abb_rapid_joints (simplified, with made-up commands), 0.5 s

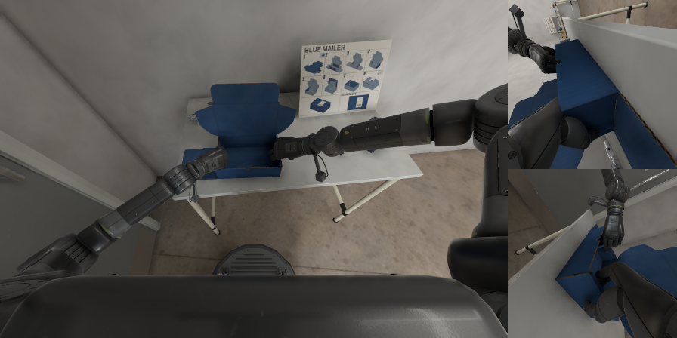R joints 100 38 -134 102 -20 2 69, 486 -98 48, 46 10 -88, -5 99 9, 13, tips 15 32 124, 23 61 125, 6 60 124, -10 43 54, -22 42 51. L joints 20 42 -45 111 10 -27 -41, 509 140 47, 89 12 -43, -12 99 2, 0, tips 14 -40 124, 17 -52 125, 7 -45 62, -10 -43 56, -22 -41 51. Torso joints 292. Base. Head 0 55. Camera 81 0 589, 54 0 -84, 0 -100 0
T_ROB_R: MoveAbsJ [100.0,38.4,-134.5,101.6,-20.3,1.5,69.2], v10, fine, tool0;
T_ROB_R: g_MoveTo 13.3;
T_ROB_R: Set_thumb [14.6,32.3,124.0];
T_ROB_R: Set_index [23.2,60.9,124.7];
T_ROB_R: Set_middle [6.0,60.2,124.3];
T_ROB_R: Set_ring [-10.0,43.4,54.0];
T_ROB_R: Set_little [-22.2,41.9,51.1];
T_ROB_L: MoveAbsJ [20.1,42.1,-45.3,110.7,10.0,-26.7,-40.9], v10, fine, tool0;
T_ROB_L: g_MoveTo 0.0;
T_ROB_L: Set_thumb [14.5,-39.7,123.6];
T_ROB_L: Set_index [16.6,-51.8,124.8];
T_ROB_L: Set_middle [6.5,-45.0,62.3];
T_ROB_L: Set_ring [-10.0,-43.0,56.0];
T_ROB_L: Set_little [-21.7,-41.4,51.1];
Set_torso [291.6];
Set_base [0.0,0.0,0.0];
Set_head [0.0,55.0];

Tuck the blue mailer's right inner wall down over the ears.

T_ROB_R: MoveAbsJ [100.0,38.5,-134.5,101.7,-20.3,1.6,69.3], v10, fine, tool0;
T_ROB_R: g_MoveTo 18.3;
T_ROB_R: Set_thumb [14.6,30.0,124.9];
T_ROB_R: Set_index [23.3,63.2,124.7];
T_ROB_R: Set_middle [6.0,63.7,125.3];
T_ROB_R: Set_ring [-9.9,40.5,62.6];
T_ROB_R: Set_little [-21.4,39.6,57.7];
T_ROB_L: MoveAbsJ [19.6,41.6,-45.4,109.7,9.5,-26.5,-40.9], v20, fine, tool0;
T_ROB_L: g_MoveTo 0.4;
T_ROB_L: Set_thumb [23.0,-60.8,114.6];
T_ROB_L: Set_index [20.5,-32.1,115.9];
T_ROB_L: Set_middle [6.5,-44.8,62.2];
T_ROB_L: Set_ring [-10.2,-43.3,55.8];
T_ROB_L: Set_little [-21.0,-40.7,51.9];
Set_base [0.1,0.1,0.0];
